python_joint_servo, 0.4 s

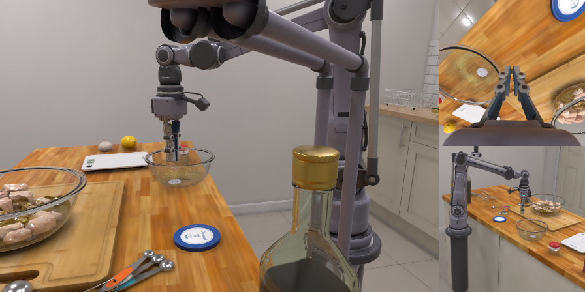R joints -10 4 106 1 90 2, 395 72 127, 0 1 -100, -14 99 1, 5. Camera -135 676 352, 53 -81 -25, -84 -54 0
arm.servo_j([-0.171, 0.076, 1.843, 0.013, 1.571, 0.032])
arm.gripper.move(0.005)

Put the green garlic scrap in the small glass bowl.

arm.servo_j([0.065, 0.238, 1.917, 0.007, 1.569, -0.292])
